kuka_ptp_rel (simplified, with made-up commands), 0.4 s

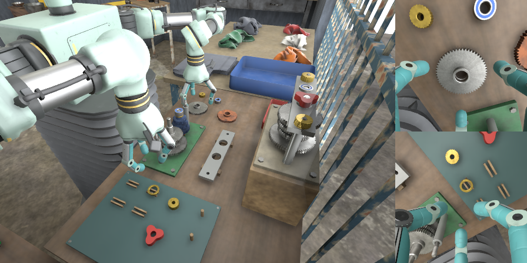R joints 108 49 -97 127 -111 107 21, 385 -208 126, 0 0 -100, -93 -37 0, 41, tips 0 -29 147, 24 14 147, -25 14 146. L joints 87 46 -86 136 -128 113 61, 348 178 48, 0 0 -100, 99 12 0, 95, tips 0 56 147, 48 -28 146, -48 -27 146. Torso joints 261. Base. Camera 620 -465 494, -29 69 -66, 93 37 -2

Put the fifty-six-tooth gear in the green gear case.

R: PTP_REL {A1 -5.15, A2 2.06, A3 -5.11, A4 0.48, A5 -4.81, A6 -6.74, A7 -2.97}
R: GRIP(44.1)
L: GRIP(95.7)
